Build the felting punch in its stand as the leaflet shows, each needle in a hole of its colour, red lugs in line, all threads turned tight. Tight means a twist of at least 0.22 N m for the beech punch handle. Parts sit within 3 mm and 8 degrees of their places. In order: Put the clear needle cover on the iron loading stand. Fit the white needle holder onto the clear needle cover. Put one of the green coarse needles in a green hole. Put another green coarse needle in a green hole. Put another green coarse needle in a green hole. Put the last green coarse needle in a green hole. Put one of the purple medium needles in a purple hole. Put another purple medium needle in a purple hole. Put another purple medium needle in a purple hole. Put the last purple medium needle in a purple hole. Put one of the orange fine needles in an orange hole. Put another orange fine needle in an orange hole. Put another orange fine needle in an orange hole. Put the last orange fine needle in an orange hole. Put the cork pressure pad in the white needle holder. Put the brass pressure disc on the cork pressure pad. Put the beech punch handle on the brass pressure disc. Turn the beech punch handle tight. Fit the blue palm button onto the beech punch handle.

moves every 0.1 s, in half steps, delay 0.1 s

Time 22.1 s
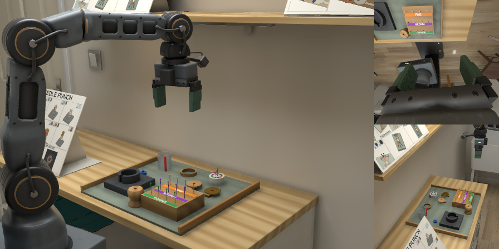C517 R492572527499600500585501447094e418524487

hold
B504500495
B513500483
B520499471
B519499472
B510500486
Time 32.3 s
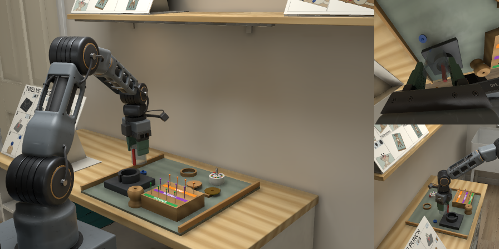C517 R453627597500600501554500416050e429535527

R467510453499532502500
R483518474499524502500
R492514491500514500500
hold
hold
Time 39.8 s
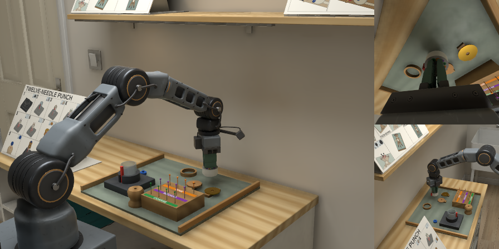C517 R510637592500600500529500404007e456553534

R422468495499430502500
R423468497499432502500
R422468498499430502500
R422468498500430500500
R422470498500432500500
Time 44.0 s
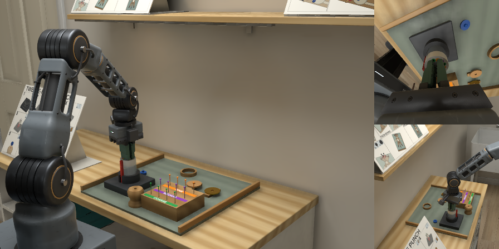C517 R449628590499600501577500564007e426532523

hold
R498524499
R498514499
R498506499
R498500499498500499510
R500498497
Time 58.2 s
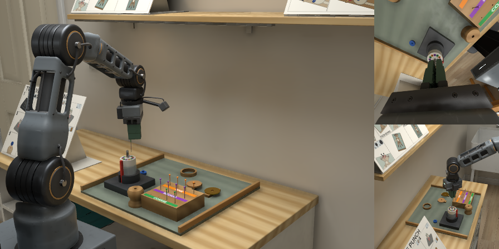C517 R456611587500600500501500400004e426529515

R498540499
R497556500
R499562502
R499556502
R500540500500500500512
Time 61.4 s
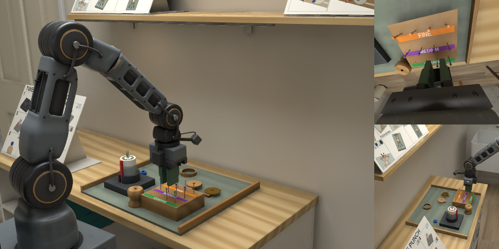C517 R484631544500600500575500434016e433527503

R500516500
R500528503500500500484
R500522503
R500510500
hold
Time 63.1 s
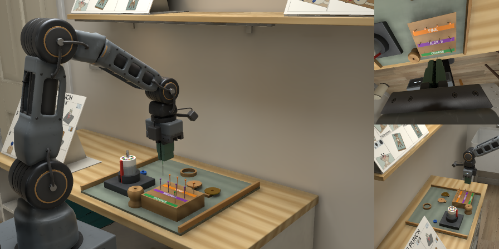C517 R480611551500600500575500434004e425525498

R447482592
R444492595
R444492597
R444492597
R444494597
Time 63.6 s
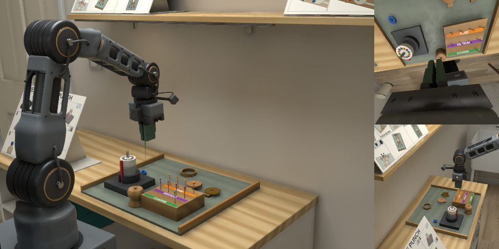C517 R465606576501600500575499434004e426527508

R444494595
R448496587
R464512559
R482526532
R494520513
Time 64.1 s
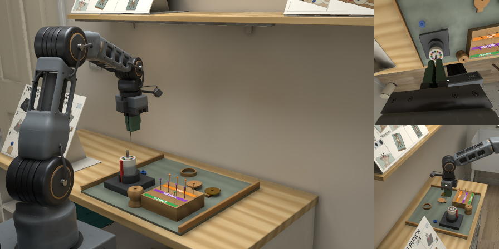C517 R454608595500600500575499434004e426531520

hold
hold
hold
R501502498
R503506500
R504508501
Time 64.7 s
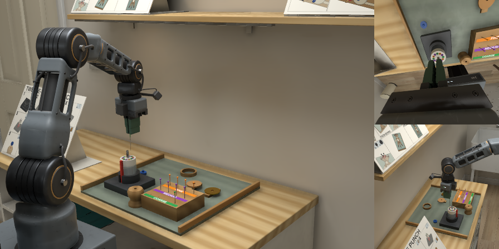C517 R454609596500600500575500434004e426531521

R504510501
R500510500
hold
R500502500
hold
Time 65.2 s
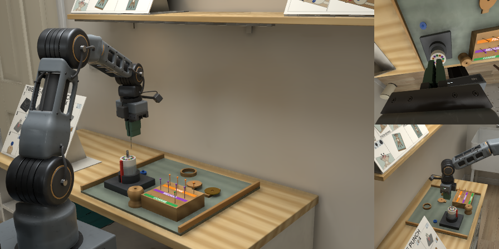C517 R454611596500600500575500434004e427532521

hold
R500518500
R498538499
R498556499
R497564497
R498556499
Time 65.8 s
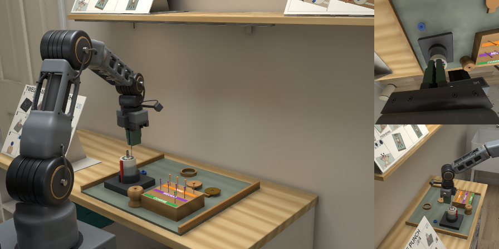C517 R454622595500600500575500434004e428534525

R498538499500500500512
R498520499
R498510499
R500502500
hold
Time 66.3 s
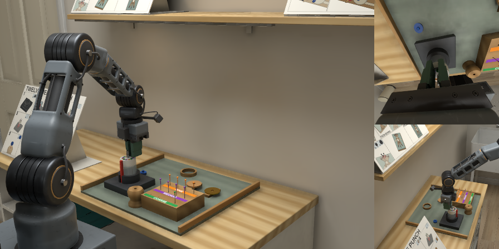C517 R453628595500600500575500434016e429535527

hold
R500500500
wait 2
R500476500
R504450495
R517444472
R535452445
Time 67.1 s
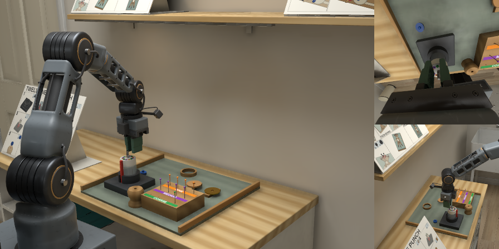C517 R454621594500600500575500434016e428532522

R549472426
R554492417
R555508413
R556516411
R556522414
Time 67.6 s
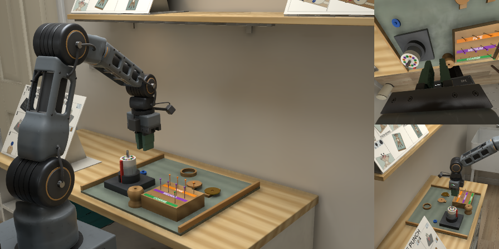C517 R466617575500600500575500434016e428528511

R555526415
R554526414
R555526413
R555528415
R551528423
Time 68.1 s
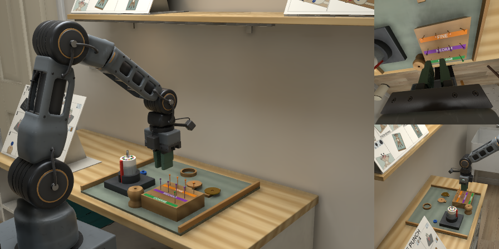C517 R481623551500600500575501434016e431526503

R536530444
R522530466
R510520485
hold
hold
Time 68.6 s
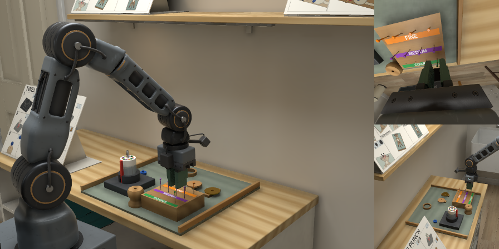C517 R490631538500600500575500434016e435527502

hold
hold
R500516503
R500530503500500500484
R500524503
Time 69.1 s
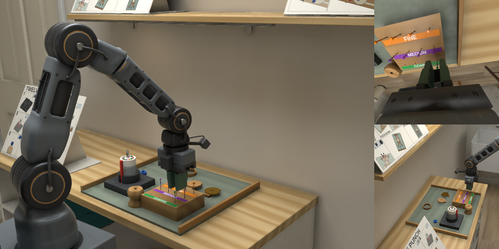C517 R490634539500600500575500434016e437528503

R502510501
R500502500
hold
hold
hold
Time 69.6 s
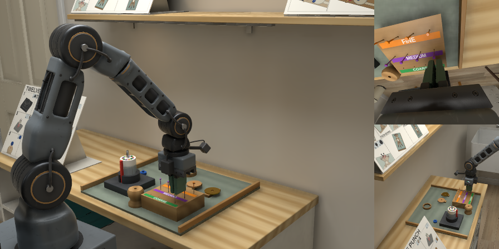C517 R490635539500600500575500434004e438529504

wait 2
R500474500
R500446500
R499420502
R495408506500498500500
R480410525500488500500
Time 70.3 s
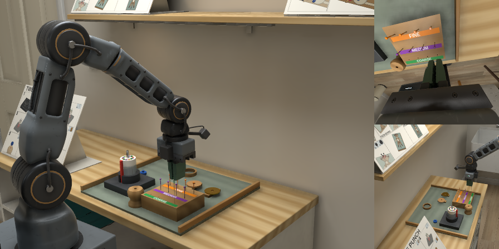C517 R490619539500600500575500434004e430525498

R462428549499478502500
R448454569499470502500
R440476578500464500500
R435486584500462500500
R435488584502462501500
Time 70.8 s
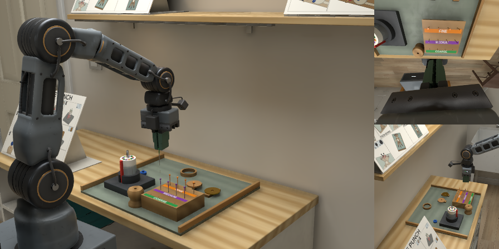C517 R475607557501600499591499458004e424525499

R435488584502462501500
R433488583502462501500
R435488584500464500500
R435488584500464500500
R434488585502462501500
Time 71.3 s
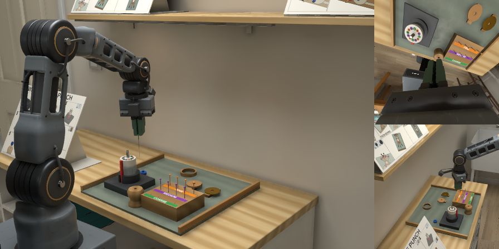C517 R457603580501600500600499492004e424526507

R438492581502464501500
R448504569500470500500
R460518552500476500500
R477532530502486501500
R492538509
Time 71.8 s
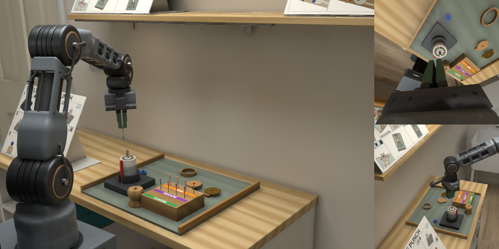C517 R445604596501600500599500517004e423529517

R501526498
R501510498500500500500
hold
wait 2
R502502501
R502506501
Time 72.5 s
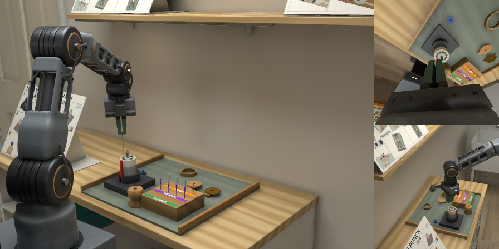C517 R444609596500600500598500518004e423530519

R502510501
R501510498
R501506498
hold
hold
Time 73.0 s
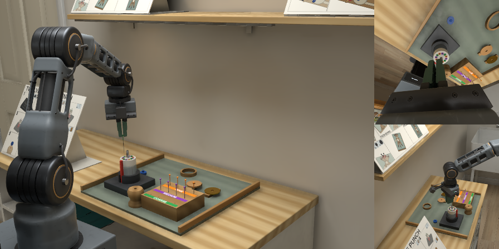C517 R445611596500600500598500518004e424531520

R500518500
R500538500
R500554500
R498560499
R498550499
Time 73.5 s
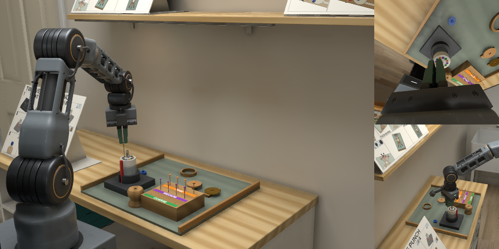C517 R445620596500600500598500518004e425533524

R500538500500500500512
R500522500
hold
hold
R500500500
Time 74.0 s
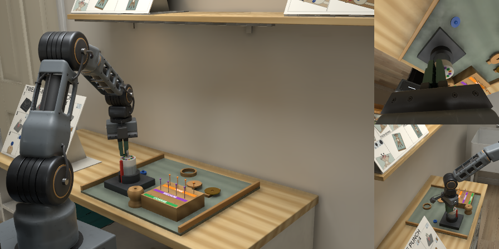C517 R445627596500600500598500518009e425534526

hold
hold
hold
hold
R500476500
R503450497500502500500
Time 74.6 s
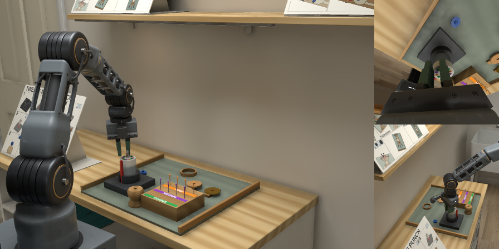C517 R445625596500600500598500518016e425534525

R512432484500510500500
R523432467500520500500
R540458445500534500500
R553492427500548500500
R559518424500550500500
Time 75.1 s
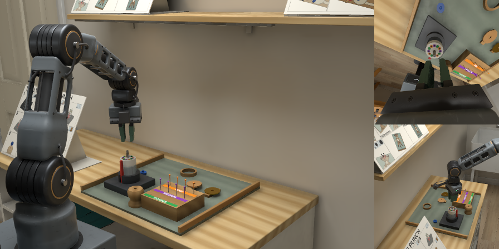C517 R451613587500600500600500497016e424529516

R557530422500546500500
R554538425500542500500
R556544424499542502500
R555546428500542500500
R549544434498542499500
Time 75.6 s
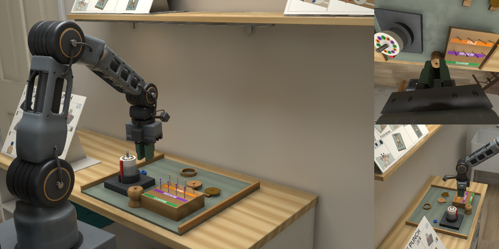C517 R469624564500600501587501451016e428527506

R534540452498536499500
R517534475500528500500
R507518492500516500500
R501506498
hold
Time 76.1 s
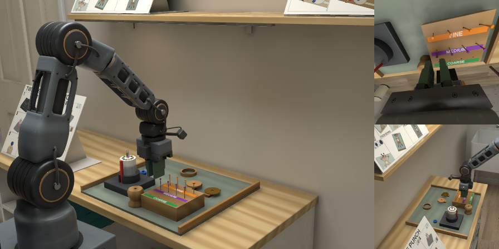C517 R473631557500600500575500434016e431527507

hold
R503516497
R504530495500500500484
R503524497
hold
hold
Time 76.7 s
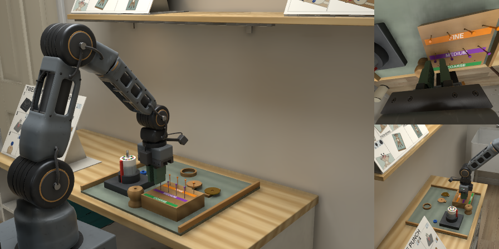C517 R474635557500600500575500434012e433528509

R500500500
hold
hold
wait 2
R500478500
R500452500
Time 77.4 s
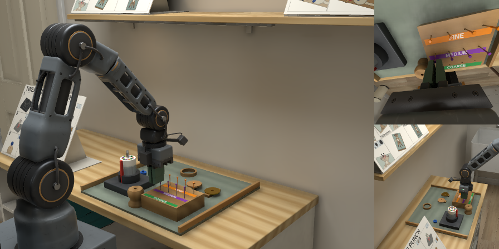C517 R474633557500600500575500434004e432528508

R500428500
R497414503
R483412517
R467422532
R448446550
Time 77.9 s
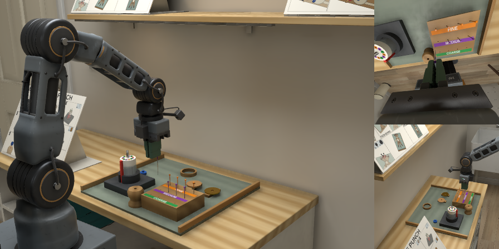C517 R470611560500600500575500434004e424525500

R436472561
R429484566
R428488567
R429488566
R437492560
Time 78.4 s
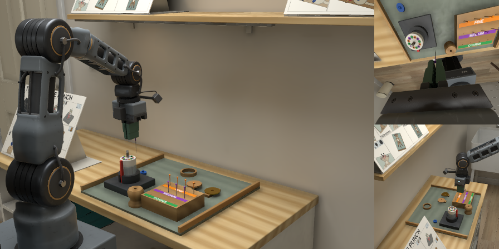C517 R451606577500600500575500434004e421525504

R457510540
R481524518
R495520506
hold
hold
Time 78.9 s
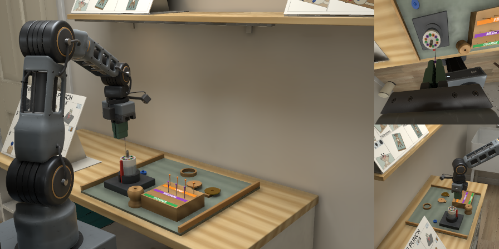C517 R445609583500600500575500434004e421526509

hold
hold
R503504500
R503510500
R502512501
R500510500
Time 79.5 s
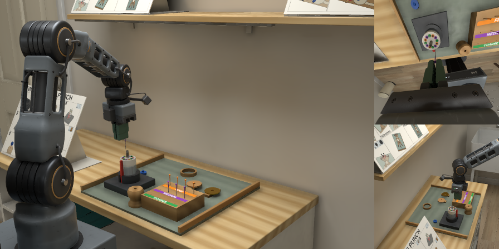C517 R446610583500600500575500434004e422527509

R500506500
hold
hold
hold
R500518500
R500538500
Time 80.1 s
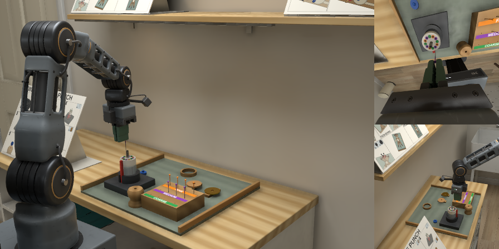C517 R446611583500600500575500434004e422527510

R498554499
R498560499
R498552499
R500540500500500500512
R500522500
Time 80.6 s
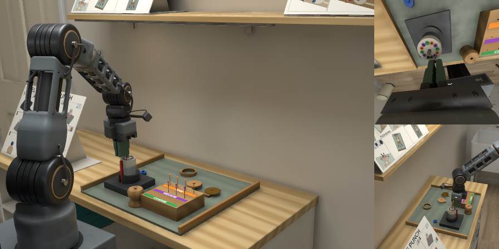C517 R445625583500600500575500434004e424529516

R500508500
hold
hold
hold
hold
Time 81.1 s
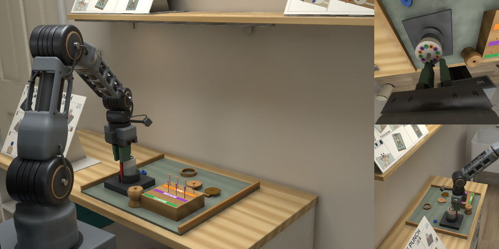C517 R445627583500600500575500434016e424529517

hold
R500474500
R505448497
R531442477
R560456459
R579484446
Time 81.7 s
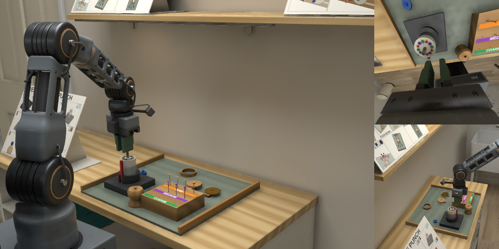C517 R452617578500600500575500434016e424527509

R587510440
R588528439
R589536440
R585542442
R579542446
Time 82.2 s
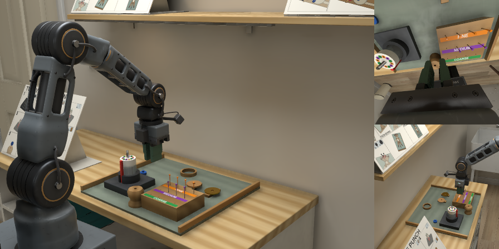C517 R476623562499600500575501434016e431528507

R558542461
R534538476
R515524489
hold
hold
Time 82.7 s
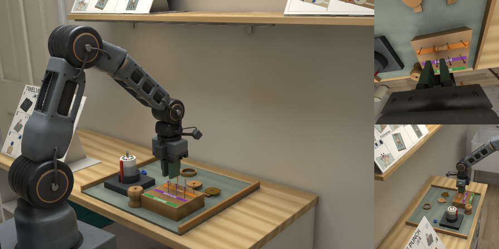C517 R485631556500600500575500434016e437530509

hold
R500514503
R500528503500500500484
R500524503
hold
R500502500
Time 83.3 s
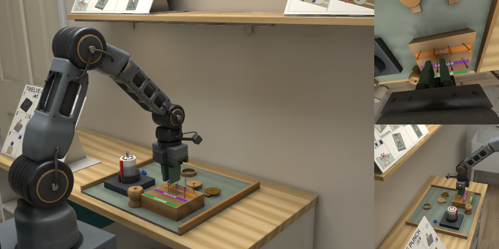C517 R485635557500600500575500434016e438531511

hold
R500500500
hold
hold
hold
R500476500
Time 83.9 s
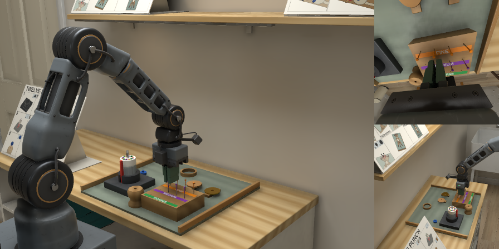C517 R485635557500600500575500434004e438531511

R500446500
R499418502
R495406506
R478412526500506500500
R461428548500514500500
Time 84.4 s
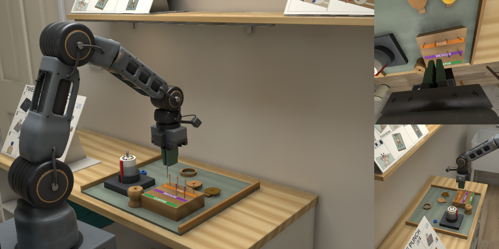C517 R484616558500600501574500433004e430527504

R447456567500518500500
R439478577500520500500
R432486581500522500500
R433490580502522501500
R433490580502522501500
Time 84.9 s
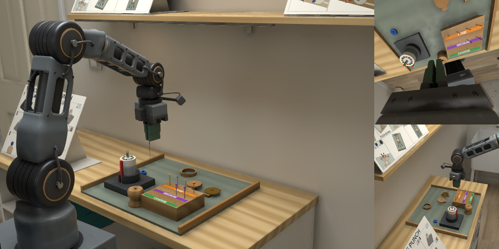C517 R467607577501600500561499421004e427527510

R440494572502520501500
R459508550502514501500
R479524524
R493520508
R499508502500500500500
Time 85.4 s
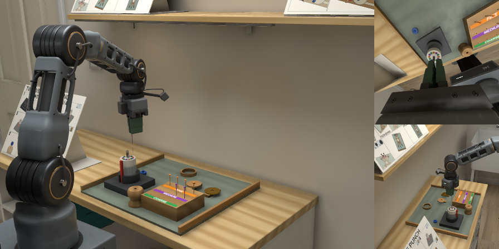C517 R456609591500600500550500414004e426530517

hold
hold
hold
R502502501
R502506501
R502510501
